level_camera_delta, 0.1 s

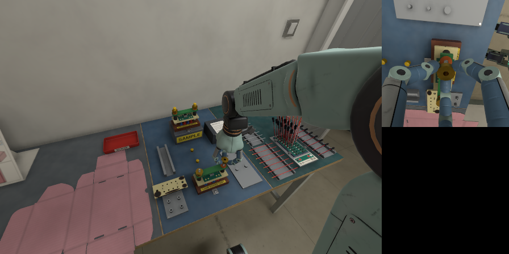R 129 481 356, 0 100 1, -8 1 -100, 22, tips 0 -19 147, 17 10 147, -17 10 147. Base. Camera 611, 0 66 75, 100 0 0

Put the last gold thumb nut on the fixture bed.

R500505500500500500485t500506498i493495497m507496497 B500500500
